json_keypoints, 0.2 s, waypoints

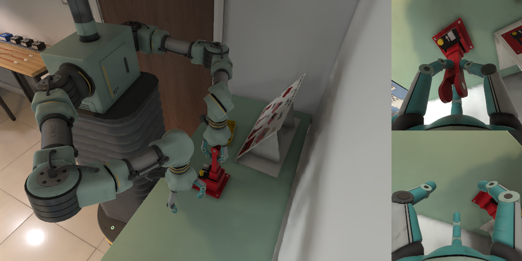R 439 -266 159, 0 0 -100, 14 99 0, 89, tips 0 -52 147, 46 26 147, -46 26 147. L 496 -72 164, 0 -2 -100, 15 99 -2, 17, tips 0 15 146, 13 -8 146, -16 -9 146. Base. Camera 639 -656 860, -26 68 -69, 94 33 -3
{"right": {"points": [438.7, -265.7, 278.9, 431.3, -319.7, 158.8, 447.2, -211.5, 159.0], "thumb": [0.0, -52.4, 146.8], "index": [45.6, 26.5, 146.6], "middle": [-45.8, 26.4, 146.8]}, "left": {"points": [495.3, -69.3, 284.2, 498.5, -53.7, 163.8, 493.1, -90.2, 164.6], "thumb": [0.0, 15.3, 146.4], "index": [13.4, -8.1, 146.5], "middle": [-15.9, -9.1, 145.9]}, "base": [0.0, 0.0, 0.000]}

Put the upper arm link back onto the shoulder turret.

{"right": {"points": [438.7, -265.8, 278.8, 431.3, -320.1, 158.8, 447.2, -211.3, 158.9], "thumb": [0.0, -52.5, 146.8], "index": [45.9, 26.8, 146.7], "middle": [-46.1, 26.8, 146.8]}, "left": {"points": [495.4, -70.0, 277.3, 497.6, -61.8, 157.1, 494.5, -83.5, 157.6], "thumb": [0.0, 9.9, 143.7], "index": [3.8, -3.7, 141.6], "middle": [-6.8, -4.0, 141.3]}, "base": [0.1, 0.1, 0.000]}
